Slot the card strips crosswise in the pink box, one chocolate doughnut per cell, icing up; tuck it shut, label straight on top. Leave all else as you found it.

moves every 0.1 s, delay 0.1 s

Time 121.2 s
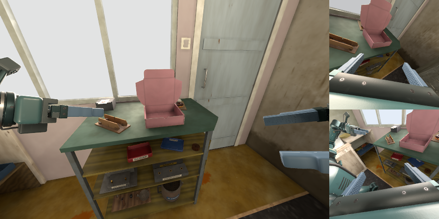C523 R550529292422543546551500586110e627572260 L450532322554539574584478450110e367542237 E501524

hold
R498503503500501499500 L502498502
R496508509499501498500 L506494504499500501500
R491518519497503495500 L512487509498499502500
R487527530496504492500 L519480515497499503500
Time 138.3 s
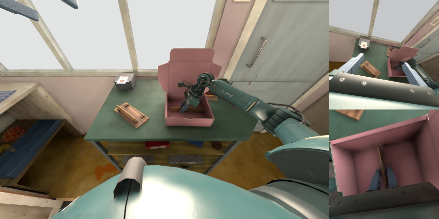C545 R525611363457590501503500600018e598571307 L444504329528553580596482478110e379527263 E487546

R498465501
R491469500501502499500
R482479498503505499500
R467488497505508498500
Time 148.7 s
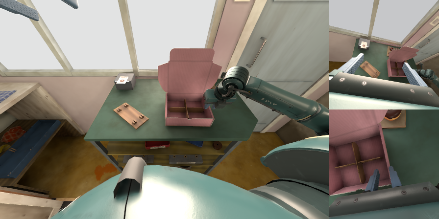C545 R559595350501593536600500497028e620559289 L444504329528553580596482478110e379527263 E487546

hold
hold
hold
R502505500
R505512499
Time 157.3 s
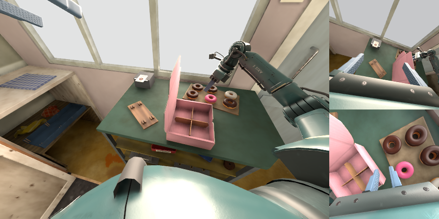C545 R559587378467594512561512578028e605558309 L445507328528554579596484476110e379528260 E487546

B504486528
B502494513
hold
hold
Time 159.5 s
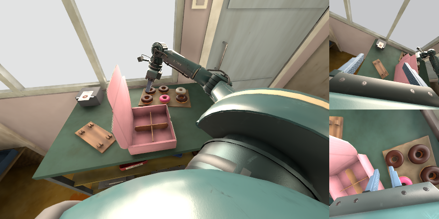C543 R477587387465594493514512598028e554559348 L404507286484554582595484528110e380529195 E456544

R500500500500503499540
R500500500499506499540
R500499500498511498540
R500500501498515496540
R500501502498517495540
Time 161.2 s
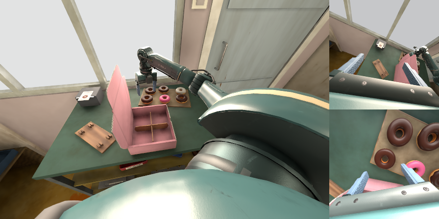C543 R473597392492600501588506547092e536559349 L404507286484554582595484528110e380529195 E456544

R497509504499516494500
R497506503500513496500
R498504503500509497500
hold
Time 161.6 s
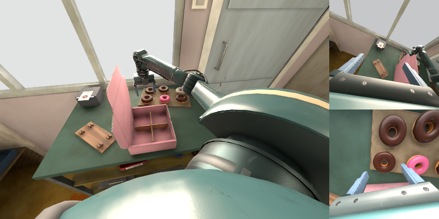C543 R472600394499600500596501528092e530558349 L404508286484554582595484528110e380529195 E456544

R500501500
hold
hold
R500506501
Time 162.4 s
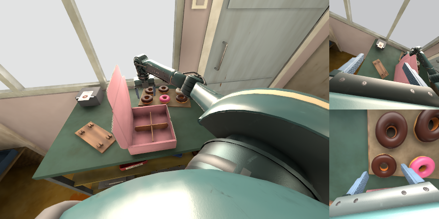C543 R472608395500600500597500526092e530562348 L404507286484554582595484528110e380529195 E456544

R499518500
R500508500
R501503500
hold
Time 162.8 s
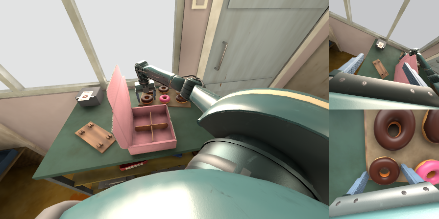C543 R472613395500600500597500526092e530563347 L404507286484554582595484528110e380529195 E456544

R500500500500500500487
hold
hold
hold
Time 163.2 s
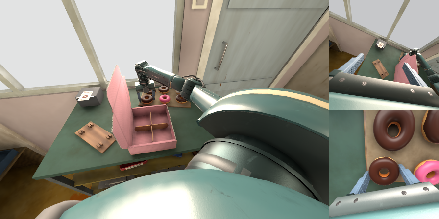C543 R472613395500600500597500526079e530563347 L404507286484554582595484528110e380529195 E456544

R500500500500500500487
hold
hold
hold
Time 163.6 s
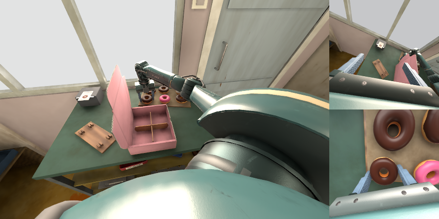C543 R472613395500600500597500526069e530563348 L404507286484554582595484528110e380529195 E456544

hold
hold
R500492500500500500490
R500483500500501500497
R500473498
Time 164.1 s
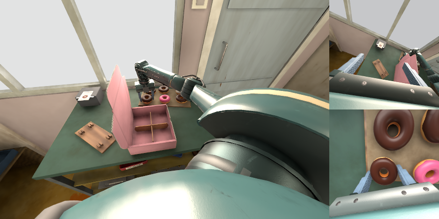C543 R472611395500600500597500526068e530563348 L404508286484555582595484528110e380529195 E456544

R501471495500503501500
R502476489501508502500
R504484481501513503500
R504488475500516504490
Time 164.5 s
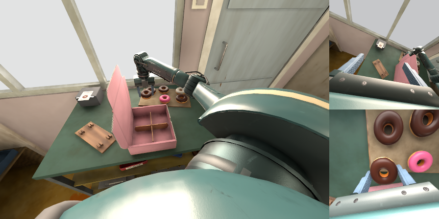C543 R473601391497600501599503515068e535561349 L404507286484554582595484528110e380529195 E456544

R504486472499518505497
R503486470499519504490
R503487470499520503500
R501489470498520503500e515499499
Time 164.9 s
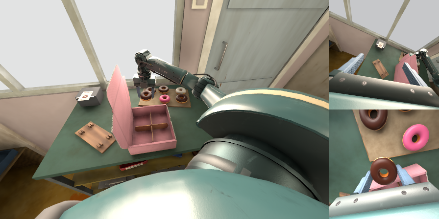C543 R474595379492600502599509488065e544563348 L404507286484554582595484528110e380529195 E456544

R500490469497520503500e514493501
R500493468497519502504e513492501
R499495468497519501500e508498500
R497499468496519501500e503503499
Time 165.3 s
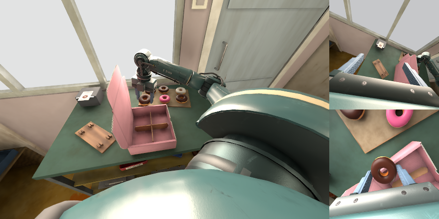C543 R474592367489599501593511465068e549561348 L404508286484554582595484528110e380529195 E456544

R496503468496520500500
R495508468496519500500
R494512469497518499500
R495512477498514499500
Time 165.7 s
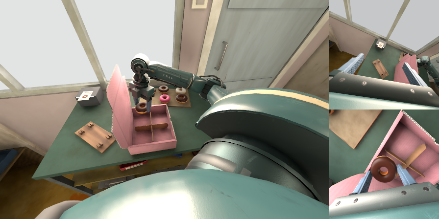C543 R472595352489599499578508438070e549564347 L404507286484554582595484528110e380529195 E456544

R496509485498509499500
R498505492
R500501497499501500500
hold
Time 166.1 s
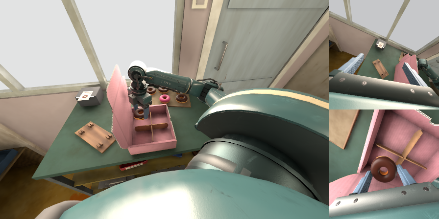C543 R471597348490599498572506431070e548566347 L404507286484554582595484528110e380529195 E456544

hold
R499506500500500500496
R498513500500500500509
R498522500
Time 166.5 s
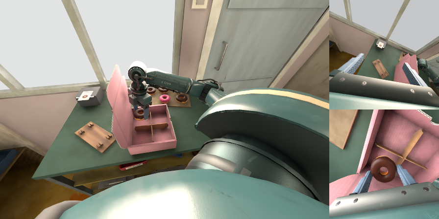C543 R471600348490599498572506431069e548567346 L404507286484554582595484528110e380529195 E456544

R498528501
R499529500
R500526499
R500518499
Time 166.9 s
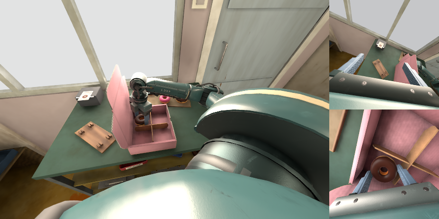C543 R470610348490599498572506431071e549570345 L404507286484555582595484528110e380529195 E456544

R500513500500500500509
R500508500
hold
hold
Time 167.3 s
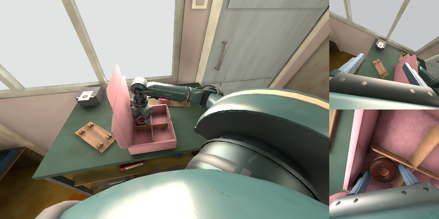C543 R470614348490599498572506431080e549572344 L404507286484554582595484528110e380529195 E456544

hold
R500496500
R500487501
R500472501
R500462501501500500512
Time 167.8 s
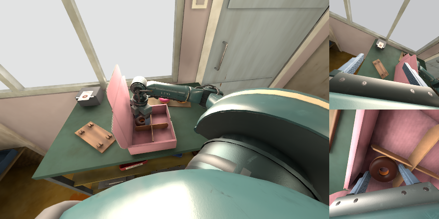C543 R470610348490599498572506431080e549570345 L404507286484555582595484528110e380529195 E456544

R501462502
R503470504e499484506
R510481513501501499500e509480506
R519491523502502498500e516483503
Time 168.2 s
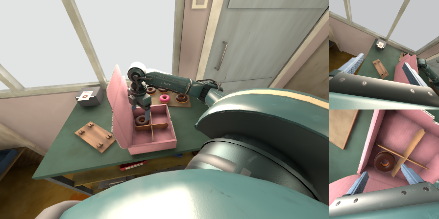C543 R471596349490599499572506431092e549563347 L404507286484554582595484528110e380529195 E456544

R528497531503502497500e523487500
R535499535502502497500
R539499536502502497500
R540500536502502497500
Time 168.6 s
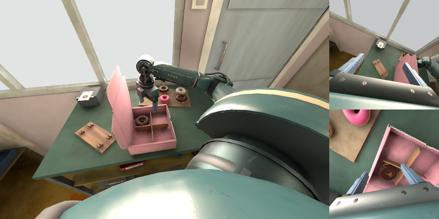C543 R484595362494600502570506429092e560558347 L404508286484554582595484528110e380529195 E456544

R541501534501502497500
R542503533500502497500
R543503532500502498500
R542504531500502498500
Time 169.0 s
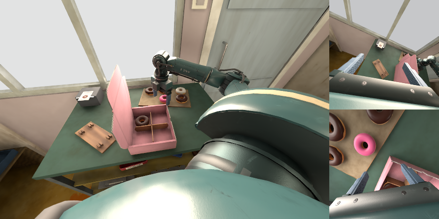C543 R501595377498600503569504427092e570554344 L404508286484554582595484528110e380529195 E456544

R543505530499502498500
R543506530499502499500
R542506529498502499500
R538507527498502499500
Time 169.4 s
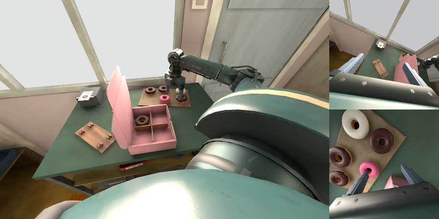C543 R519597389499600502566502425092e577551341 L404508286484554582595484528110e380529195 E456544

R528506521
R519504514500501500500
R509502506500501500500
hold
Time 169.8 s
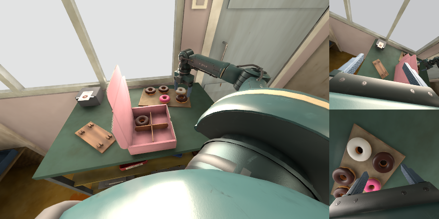C543 R530599397499600500565501424092e579550341 L404508286484554582595484528110e380529195 E456544

hold
hold
R500500500
R500501500
R499506500
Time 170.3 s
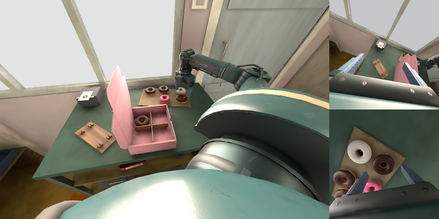C543 R530599397500600500565501424092e579550341 L404508286484554582595484528110e380529195 E456544

R498514499499499500500
R498524499
R498529499
R499526499
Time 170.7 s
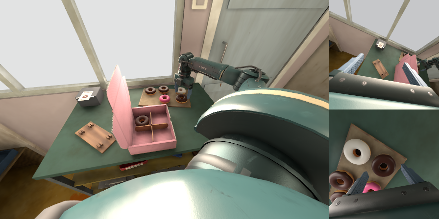C543 R529607397500600499565500424092e578552341 L404508286484554582595484528110e380529195 E456544

R500519500
R500510500
hold
R500500500
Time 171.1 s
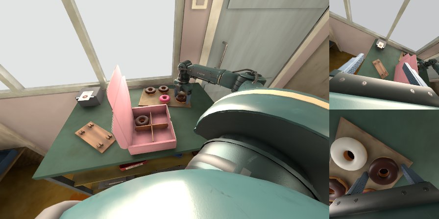C543 R529613397500600499565500424092e577554341 L404508286484554582595484528110e380529195 E456544

R500500500500500500487
hold
hold
hold
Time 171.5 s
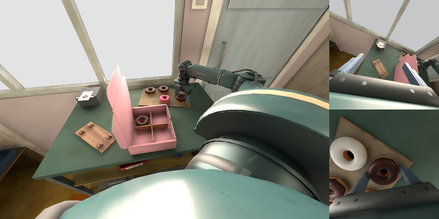C543 R529613397500600500565500424079e577554341 L404508286484554582595484528110e380529195 E456544

R500500500500500500487
hold
hold
hold
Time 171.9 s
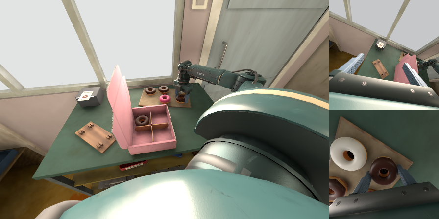C543 R529613397500600500565500424069e577554341 L404508286484554582595484528110e380529195 E456544

hold
hold
R500492500
R500483500500500500496
R498474499500500500509
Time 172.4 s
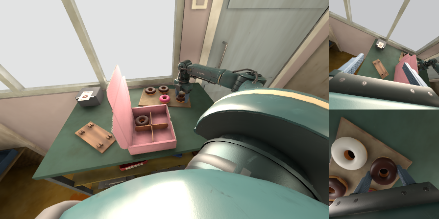C543 R529610397500600500565500424068e578553341 L404508286484555582595484528110e380529195 E456544

R495470494
R487473484500500500490
R479478474500500501509
R472482465500499502500
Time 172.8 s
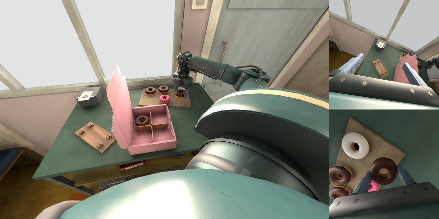C543 R524600391499600500566500424067e579550340 L404508286484554582595484528110e380529195 E456544

R469484460500499503500
R468486457500499503500
R468488457500499503500
R468491457499498503500
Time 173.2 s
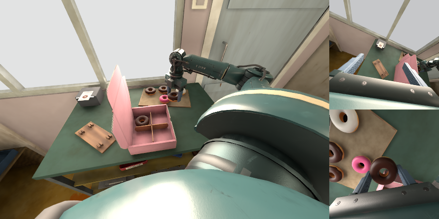C543 R511594373496600500567503426070e579550340 L404508286484554582595484528110e380529195 E456544

R468494456499498503500
R468496455499498503500
R468498455500498503500e485507507
R468500455500498503500
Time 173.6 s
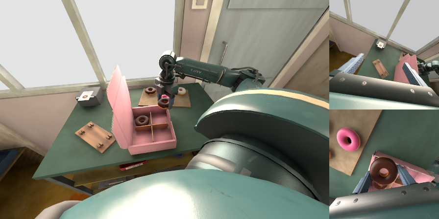C543 R498592355492600500569506427070e574553343 L404508286484555582595484528110e380529195 E456544

R468503455499498503500
R469505455499498502500
R470507455
R471508457500499500500
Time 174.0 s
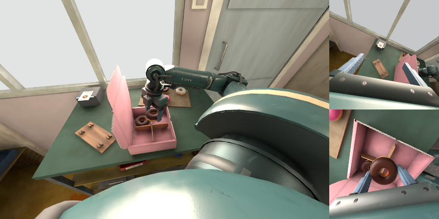C543 R485594336489599499570507429070e562559346 L404508286484555582595485528110e380529195 E456544

R472508460499499500500
R478507469499499500500
R486505479
R494503490500499500500
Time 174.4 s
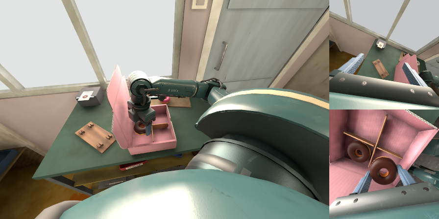C543 R476597323490599498571506430070e549566347 L404508286484555582595484528110e380529195 E456544

hold
R500500500
hold
R500501500499500500496
R500506500499500500509
